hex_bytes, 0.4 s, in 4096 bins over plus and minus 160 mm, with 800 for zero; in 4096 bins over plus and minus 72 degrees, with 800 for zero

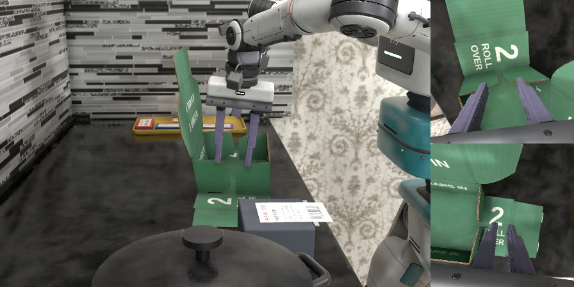R 56 302 1316, -24 97 2, 8 0 100, 18. L 38 335 1027, -8 98 16, -99 -9 7, 51. Base. Camera 1291, 0 28 96, 100 0 0

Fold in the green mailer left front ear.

789CC0A818026DC7FDFFF80080080080080080096E800800800
